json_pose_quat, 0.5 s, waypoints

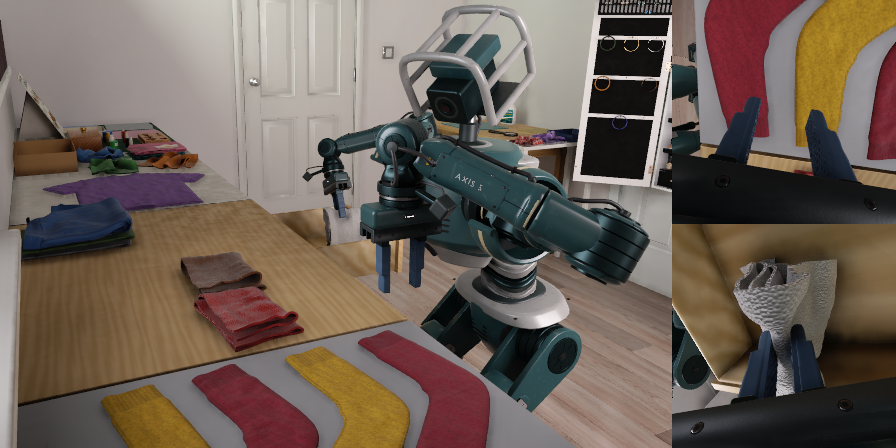R 64 -587 796, -1 43 -90, -1 -90 -43, 13. L 360 327 980, -1 2 -100, 100 0 -1, 41. Base. Camera 777 1071 1337, -37 -88 -30, -92 38 1
{"right": {"position": [0.064, -0.587, 0.796], "rotation": [0.222, -0.975, 0.005, 0.006], "gripper": 0.013}, "left": {"position": [0.360, 0.327, 0.980], "rotation": [0.012, -0.705, -0.709, -0.003], "gripper": 0.041}, "base": [0.000, 0.000, 0.000]}

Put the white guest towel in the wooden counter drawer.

{"right": {"position": [0.067, -0.665, 0.734], "rotation": [0.136, -0.991, 0.005, 0.006], "gripper": 0.008}}
